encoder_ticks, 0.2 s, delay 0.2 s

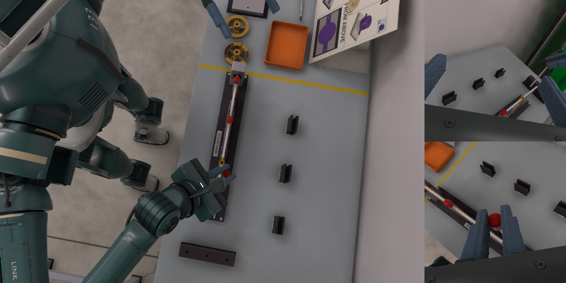R joints 94 73 -87 135 -100 50 22, 424 -158 302, 51 51 -69, 71 -71 0, 14. L joints 30 51 -2 139 -103 63 16, 416 149 409, 63 -72 -29, -72 -68 11, 110. Torso joints 489. Base. Camera 410 -262 1070, -4 21 -98, 98 18 0
3117,2881,1057,3582,905,2612,2303,14,2384,2630,2022,3633,875,2770,2229,110,489,0,0,2048

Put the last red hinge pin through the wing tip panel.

3107,2815,1062,3589,838,2629,2396,0,2384,2630,2022,3633,875,2770,2229,110,489,0,0,2048
